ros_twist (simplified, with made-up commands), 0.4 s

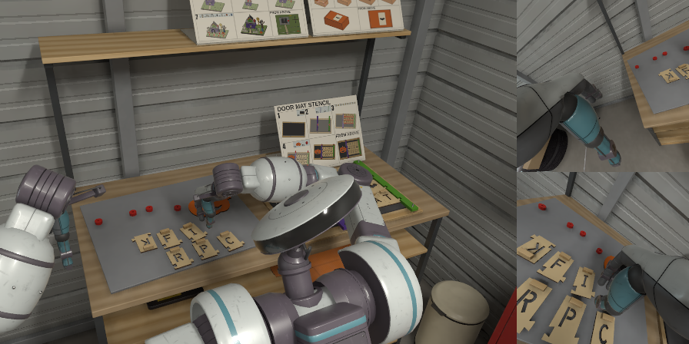R 681 21 82, 0 -1 -100, 100 3 0, 23, tips 21 37 153, 30 80 154, 5 80 154. L 455 476 304, 0 1 -100, -97 -26 0, 119, tips 21 14 152, 30 -130 154, 6 -130 154. Base. Camera -449 439 1021, 75 -40 -53, -44 -90 6

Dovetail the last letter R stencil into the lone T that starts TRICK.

right_twist: {linear: {x: -0.065, y: 0.218, z: -0.004}, angular: {x: -0.01, y: 0.00, z: 0.03}}
right_gripper: {position: 0.023}
right_thumb: {thumb_x: 0.000, thumb_y: 0.000, thumb_z: 0.000}
right_index: {index_x: 0.000, index_y: 0.000, index_z: 0.000}
right_middle: {middle_x: 0.000, middle_y: 0.000, middle_z: 0.000}
left_twist: {linear: {x: 0.000, y: 0.000, z: 0.000}, angular: {x: 0.00, y: 0.00, z: 0.00}}
left_gripper: {position: 0.119}
left_thumb: {thumb_x: 0.000, thumb_y: 0.000, thumb_z: 0.000}
left_index: {index_x: 0.000, index_y: 0.000, index_z: 0.000}
left_middle: {middle_x: 0.000, middle_y: 0.000, middle_z: 0.000}
cmd_vel: {linear: {x: 0.000, y: 0.000}, angular: {z: 0.000}}
